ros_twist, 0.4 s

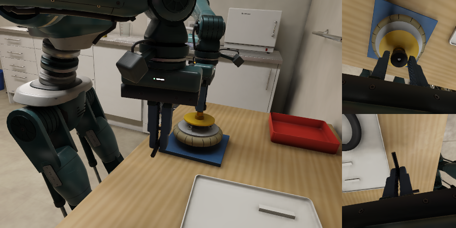R 397 -400 182, 0 0 -100, -100 1 0, 6. L 451 -77 136, 0 -1 -100, -10 -100 1, 37. Base. Camera 463 -737 371, -14 91 -38, 98 17 6

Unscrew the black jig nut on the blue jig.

right_twist: {linear: {x: 0.000, y: 0.000, z: 0.000}, angular: {x: 0.00, y: 0.00, z: 0.00}}
right_gripper: {position: 0.000}
left_twist: {linear: {x: 0.001, y: -0.002, z: 0.001}, angular: {x: 0.01, y: 0.00, z: -0.66}}
left_gripper: {position: 0.000}
cmd_vel: {linear: {x: 0.000, y: 0.000}, angular: {z: 0.000}}
